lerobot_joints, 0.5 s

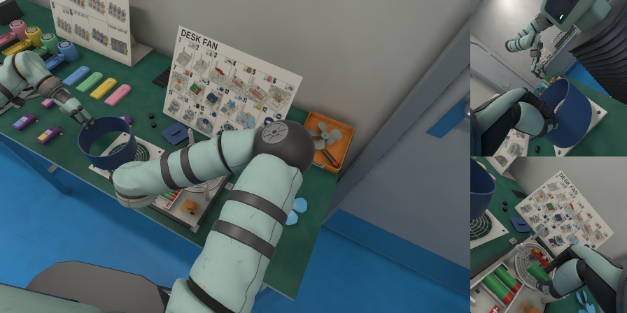R joints 105 44 -102 130 -163 108 -83, 427 -86 110, 6 -2 -100, 96 -29 6, 5, tips 13 27 104, 13 52 105, 6 38 53. L joints 62 50 -39 60 -97 113 54, 541 226 112, -8 -27 -96, 27 92 -28, 0, tips 13 -33 104, 18 -41 105, 3 -43 105. Torso joints 223. Base. Camera 127 -276 738, 54 7 -84, 19 -98 4
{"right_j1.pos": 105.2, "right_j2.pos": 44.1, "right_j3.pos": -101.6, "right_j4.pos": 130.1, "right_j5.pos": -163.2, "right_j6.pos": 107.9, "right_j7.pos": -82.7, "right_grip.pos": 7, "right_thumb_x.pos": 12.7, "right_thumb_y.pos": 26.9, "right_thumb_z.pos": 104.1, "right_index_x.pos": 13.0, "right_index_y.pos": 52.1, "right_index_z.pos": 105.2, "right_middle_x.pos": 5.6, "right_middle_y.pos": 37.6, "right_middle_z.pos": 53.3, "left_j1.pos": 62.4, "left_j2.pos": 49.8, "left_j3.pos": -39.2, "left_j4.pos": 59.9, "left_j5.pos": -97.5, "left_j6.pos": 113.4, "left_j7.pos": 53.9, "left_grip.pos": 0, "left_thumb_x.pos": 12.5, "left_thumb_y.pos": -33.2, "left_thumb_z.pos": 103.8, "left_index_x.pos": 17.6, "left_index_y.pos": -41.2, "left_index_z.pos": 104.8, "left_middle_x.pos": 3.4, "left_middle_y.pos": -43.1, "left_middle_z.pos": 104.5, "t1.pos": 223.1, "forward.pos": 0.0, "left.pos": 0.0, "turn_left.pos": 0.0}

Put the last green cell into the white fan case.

{"right_j1.pos": 116.7, "right_j2.pos": 12.9, "right_j3.pos": -122.0, "right_j4.pos": 124.2, "right_j5.pos": -164.2, "right_j6.pos": 109.9, "right_j7.pos": -51.6, "right_grip.pos": 0, "right_thumb_x.pos": 14.1, "right_thumb_y.pos": 42.2, "right_thumb_z.pos": 98.9, "right_index_x.pos": 15.4, "right_index_y.pos": 37.1, "right_index_z.pos": 100.0, "right_middle_x.pos": 5.5, "right_middle_y.pos": 37.6, "right_middle_z.pos": 53.2, "left_j1.pos": 62.2, "left_j2.pos": 49.1, "left_j3.pos": -39.6, "left_j4.pos": 58.9, "left_j5.pos": -97.6, "left_j6.pos": 113.2, "left_j7.pos": 53.4, "left_grip.pos": 0, "left_thumb_x.pos": 19.2, "left_thumb_y.pos": -70.2, "left_thumb_z.pos": 79.8, "left_index_x.pos": 13.7, "left_index_y.pos": -7.6, "left_index_z.pos": 78.0, "left_middle_x.pos": 4.3, "left_middle_y.pos": -24.6, "left_middle_z.pos": 90.9, "t1.pos": 227.7, "forward.pos": 0.1, "left.pos": -0.1, "turn_left.pos": 0.0}
